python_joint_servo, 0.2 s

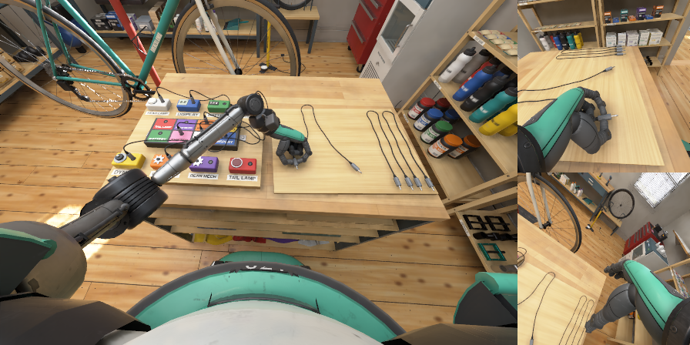R joints 108 50 -59 80 -108 98 -155, 573 -301 426, 0 0 -100, 100 0 0, 96, tips 15 -12 123, 21 106 124, 4 106 125, -13 107 122, -28 104 102. L joints 46 13 -49 83 75 -75 -13, 422 -91 18, -46 -18 -87, -38 93 1, 0, tips 17 -36 106, 23 -57 108, 6 -44 64, -10 -42 57, -22 -42 51. Torso joints 251. Base. Head 3 53. Camera 123 4 467, 51 3 -86, 5 -100 -1
right.servo_j([1.890, 0.867, -1.023, 1.403, -1.885, 1.713, -2.708])
right.gripper.move(0.096)
right.move_thumb(0.015, -0.012, 0.123)
right.move_index(0.021, 0.106, 0.124)
right.move_middle(0.004, 0.106, 0.125)
right.move_ring(-0.013, 0.107, 0.122)
right.move_little(-0.028, 0.104, 0.102)
left.servo_j([0.809, 0.231, -0.849, 1.451, 1.317, -1.313, -0.235])
left.gripper.move(0.000)
left.move_thumb(0.017, -0.036, 0.106)
left.move_index(0.023, -0.057, 0.108)
left.move_middle(0.006, -0.044, 0.064)
left.move_ring(-0.010, -0.042, 0.057)
left.move_little(-0.022, -0.042, 0.051)
torso.move(0.251)
base.move(0.000, 0.000, 0.000)
head.move(0.051, 0.920)

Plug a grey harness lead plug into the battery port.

left.servo_j([0.849, 0.250, -0.828, 1.497, 1.323, -1.352, -0.208])
left.move_thumb(0.019, -0.042, 0.103)
left.move_index(0.020, -0.050, 0.104)
left.move_middle(0.006, -0.045, 0.063)
left.move_ring(-0.010, -0.042, 0.056)
left.move_little(-0.022, -0.041, 0.051)
